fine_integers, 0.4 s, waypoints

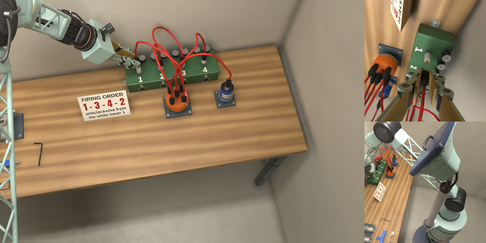R 738 502 182, 50 -19 -85, 35 94 -1, 19. Base. Camera 405 -205 1438, 24 29 -93, 77 -64 0
73848,50249,18162,4589,25446,-1441,1936,0,0,0

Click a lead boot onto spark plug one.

73830,50280,16692,5113,25388,-1223,0,-1,-3,0
